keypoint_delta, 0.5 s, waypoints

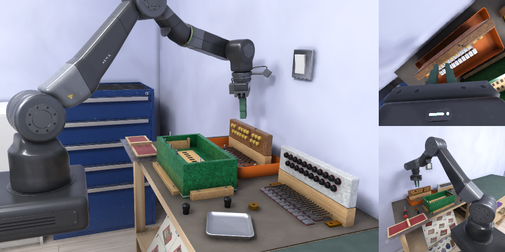R 196 231 1166, 9 100 3, -23 5 -97, 17. Base. Camera 387, 0 23 97, 100 -1 0

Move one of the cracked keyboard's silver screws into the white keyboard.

R470502519489501497554491513
